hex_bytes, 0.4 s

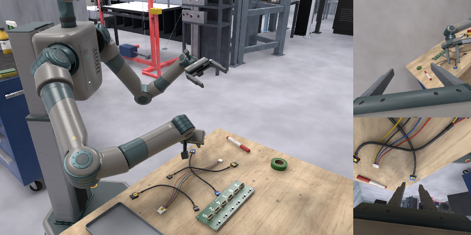R 53 681 1032, 17 71 68, -97 0 24, 46. L 166 499 1330, 48 7 -88, -84 35 -43, 128. Camera 729, -1 47 88, 100 2 0

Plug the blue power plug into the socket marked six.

8A97FC8A2800800800A44800800800800800800000
